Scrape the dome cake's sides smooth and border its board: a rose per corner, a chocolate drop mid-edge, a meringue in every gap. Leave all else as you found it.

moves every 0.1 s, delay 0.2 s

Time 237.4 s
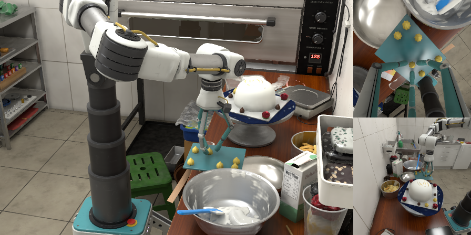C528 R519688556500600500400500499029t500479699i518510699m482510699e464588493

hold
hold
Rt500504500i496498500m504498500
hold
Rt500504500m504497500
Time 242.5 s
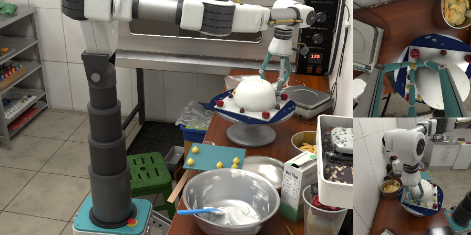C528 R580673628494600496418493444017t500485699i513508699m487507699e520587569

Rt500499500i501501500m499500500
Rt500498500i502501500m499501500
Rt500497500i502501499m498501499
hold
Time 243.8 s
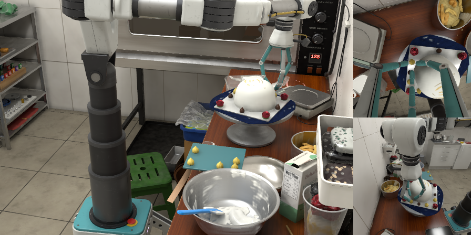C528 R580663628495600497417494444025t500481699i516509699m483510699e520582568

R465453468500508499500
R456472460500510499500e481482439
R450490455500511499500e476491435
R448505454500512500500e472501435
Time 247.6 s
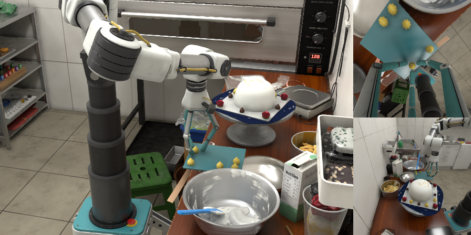C528 R508689559500600500400500498028t500479699i518510699m482510699e460587491

Rt500504500i496498500m504498500
Rt500504500i496498500m504498500
Rt500504500i496498500m504498500
Rt500502499i498498499m503498499
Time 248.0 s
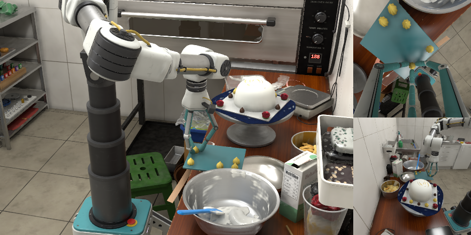C528 R508689559500600500400500498019t500484699i514508699m487508699e460587491

Rt500503499i496497498m504497498
hold
Rm504498498
Ri496498499
hold
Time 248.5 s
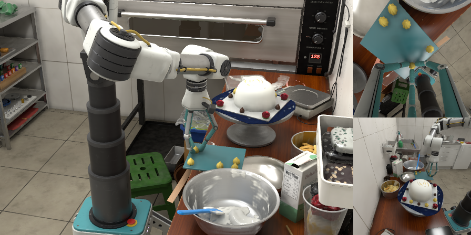C528 R508689559500600500400500498017t500485699i513507699m487507699e460587491

hold
R499497501
R499494501
R500484501
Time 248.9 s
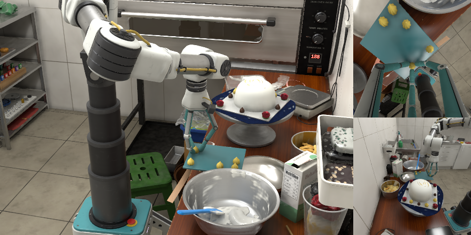C528 R508689559500600500400500498017t500485699i513508699m488507699e460587491

R502472503
R509458508501501500500
R519449515
R533450523500502501500e530486511
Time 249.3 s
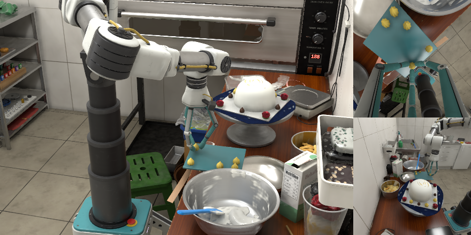C528 R508685559500600500400500498017t500485699i513508699m488507699e459586491

R545457531e546487520
R552464536500502502500e554488527
R555469538500502502500
R555471539500503501500
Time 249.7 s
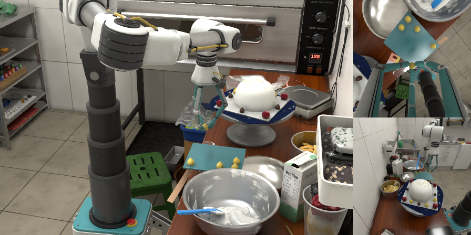C528 R517670565500600500400500500017t500485699i513508699m488507699e468581494

R555471539500503501500
R556472539500503501500
R556472539
R556472538500502500500
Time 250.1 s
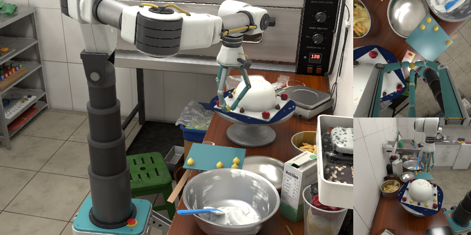C528 R535660577497600500400497503017t500485699i513508699m488507699e486578506

R556472539500503500500
R555472539500503501500
R556474539500503501500
R556479540
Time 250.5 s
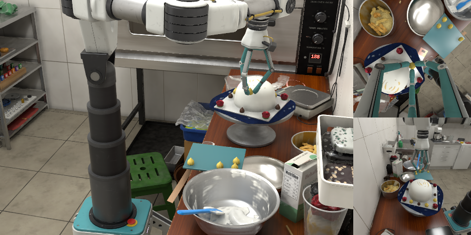C528 R554651590496600500400496506017t500485699i513508699m488507699e501575521

R556488540500503500500
R550507538t500503499m503498500
R542526533500503500500
R528546524
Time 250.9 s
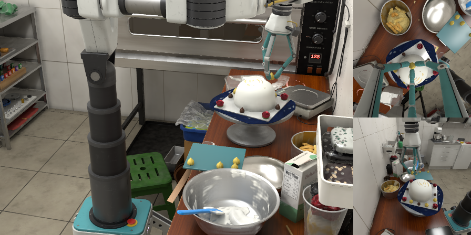C528 R573645603494600501401494508017t500485699i513508699m488507699e513572541

R515556515
R504557508
R498551503
R496539502
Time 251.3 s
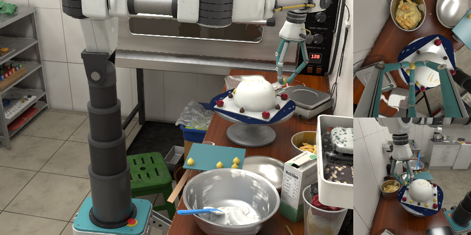C528 R584656612492600501401492511017t500485699i513508699m487507700e518579557

R496528502
R497515501
hold
R499501501
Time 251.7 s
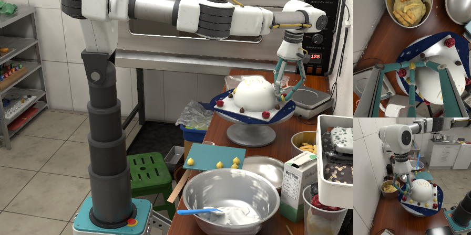C528 R584671613493600501401493511017t500485699i513508699m487507700e518586558

hold
hold
Rm504498498
Rt500501499i498499499m502499499
Rt500501500i499500500m500500501
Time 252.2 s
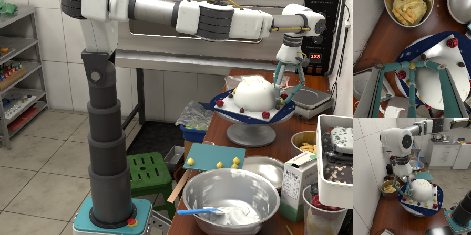C528 R584673613494600501401494511017t500485699i513508699m487507700e518587558

Rt500499500i501501500m499501500
Rt500498500i502501500m499501500
Rt500497500i502501500m498501500
Rt500497500i502501500m497501500
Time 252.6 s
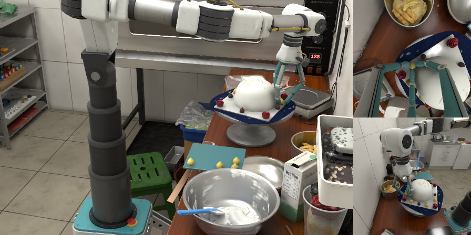C528 R584673613494600501401494511018t500485699i513509700m486508701e518587558

Rm497501500
hold
R499492501i501500500
R501479501m500500499
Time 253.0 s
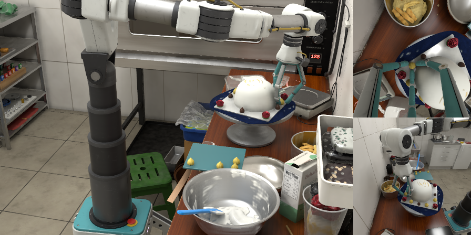C528 R584673613494600501401493511024t500481699i516510700m484509700e518587558

R503462500
R504447500
R502440497500501500500
R498441491500502500500
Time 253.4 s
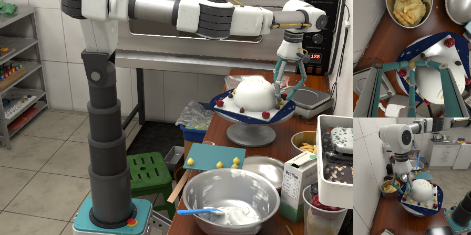C528 R584668613494600501401494511025t500481699i517510700m483509699e518585558

R490454480499505500500
R480473467499508500500
R471493458499510499500
R465509452499511499500e475502441
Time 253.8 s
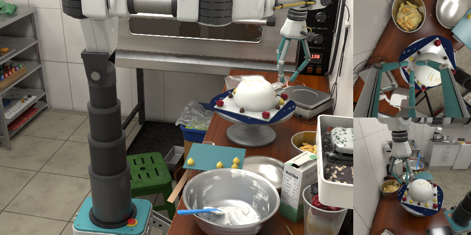C528 R585650610494600501401494513025t500481699i517510700m483509699e518575554

R462518449499512499500e470505440
R460522449499513499500
R460524449499513499500
R460524450499513499500
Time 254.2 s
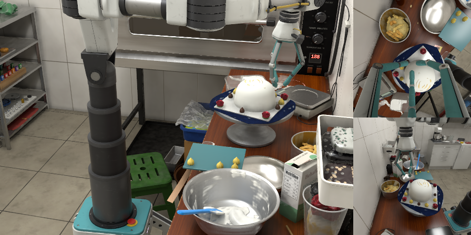C528 R575650595496600501403496525025t500481699i517510700m483509699e510575536

R460525449499512500500
R461524449500512500500
R461524449500512500500
R461524449500513499500
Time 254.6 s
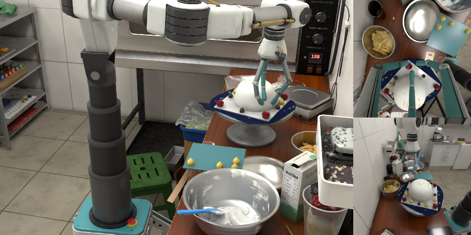C528 R563658577498600500408498539025t500481699i517510700m483509699e498577518

R461523449499513499500
R461524450499513499500
R463524453499511499500
R468526459499510499500
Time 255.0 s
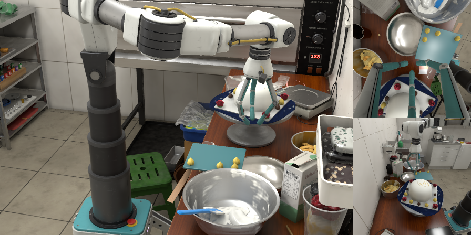C528 R550667560499600501414498552025t500481699i517510700m483509699e483581504

R476528469499507499500e468505483
R485529482500505500500e483507492
R493525493500502500500e493506497
R497515499
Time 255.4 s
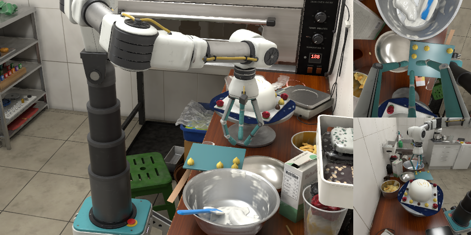C528 R540676545500600500421500562025t500481699i517510700m483509699e469583495

R499506501
hold
hold
R499504501t500498500i501501500m499501500
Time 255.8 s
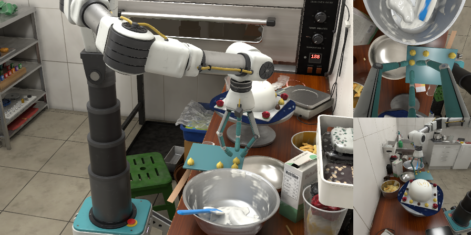C528 R538682543500600500422500563025t500481699i517510700m483509699e468584494

R499510501
R499515501
R499516501i501500500
R499512502
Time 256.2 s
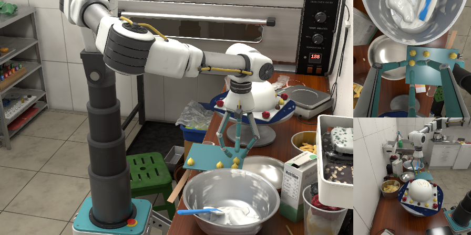C528 R538684543500600500422500563028t500479699i517511700m482510699e468585495

R499508502
R500504502
hold
hold
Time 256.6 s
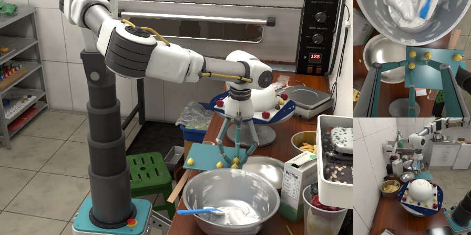C528 R538688543500600500422500563029t500479699i518511700m482510699e469587495

R499499501
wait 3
Rt500502500i497498500m502499500
Rt500504500i495497500m504498500
Rt500504500
Rt500504500i495497500m504498500
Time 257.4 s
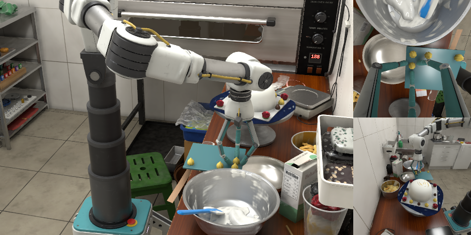C528 R538689543500600500422500563028t500479699i518510700m482510699e469587495

Rt500504500i495497500m504498500
Rt500504500i495497500m504498500
Rt500503499i495497498m504498499
hold
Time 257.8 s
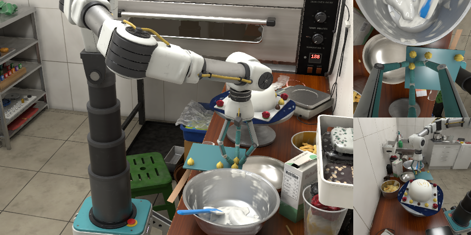C528 R538689543500600500422500563018t500484700i512507700m486508700e469587495

Rm504497498
hold
Rm504498498
hold
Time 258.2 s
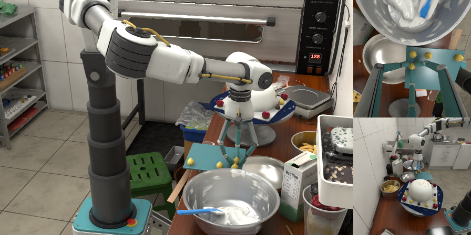C528 R538689543500600500422500563017t500484699i512507700m487507700e469587495

R499498501
R499497501
R499494501
R500485502
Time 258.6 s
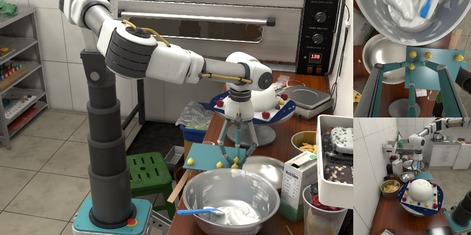C528 R538689543500600500422500563017t500484699i512507700m487507699e469587495

R502475505500501500500
R510469515500503500500
R518468528500506500500
R527470541500509500500
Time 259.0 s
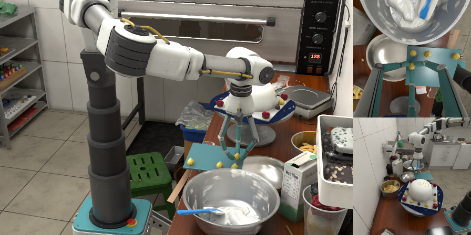C528 R539684544500600500423500563017t500484699i512507700m487507699e468586495

R533472549499511500500
R537473553499511500500e546494531
R538474555500511500500e547492535
R538474556500512500500
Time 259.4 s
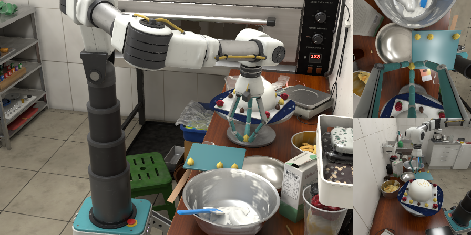C528 R547675556500600500429500571017t500484699i512507700m487507699e478584500

R538474555500512500500
R537474555500512499500
R536476554500511499500
R532486551500511499500
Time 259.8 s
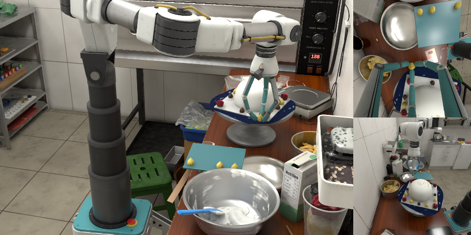C528 R560667574499600500439500579017t500484699i512507700m487507699e494581513

R527499545500509499500
R518516535500507500500
R510527524
R503529514
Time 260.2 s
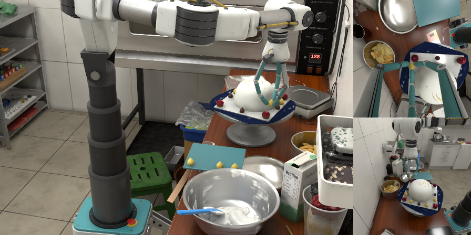C528 R571663590500600500449500586017t500484699i512507700m487507699e506580528

R500523507
R498514504
hold
hold
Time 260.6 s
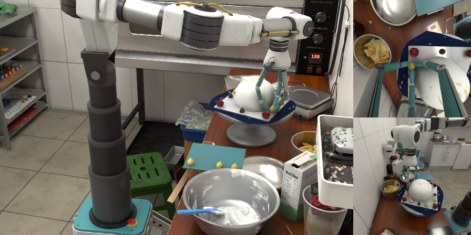C528 R572672595499600500451500587017t500484699i512507700m487507699e509585534

hold
hold
Rt500501499i498498499m502499499
Rt500501500i500500501m500500501
Rt500499500i501501500m499501500
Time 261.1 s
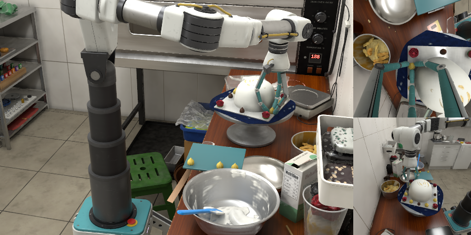C528 R572673595500600500451500587017t500484699i512507700m487507699e509586534

Rt500498500i501501500m499501500
Rt500497500i502501499m498501499
hold
Rt500499500i503502500m499501500
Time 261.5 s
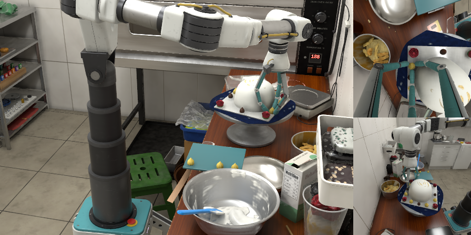C528 R572673595500600500451500587020t500482699i513508700m485508699e509586534

hold
R499492500i502501500
R500480497
R497472490
R490470480500499500500
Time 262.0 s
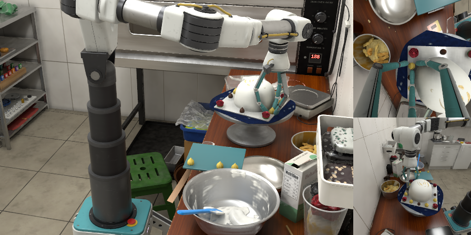C528 R572673595500600500451500587025t500481699i516510700m484509699e509586534

R481480467500497500500m499500500
R473492456500496500500
R467503448500495500500
R463509445500494500500e459500452
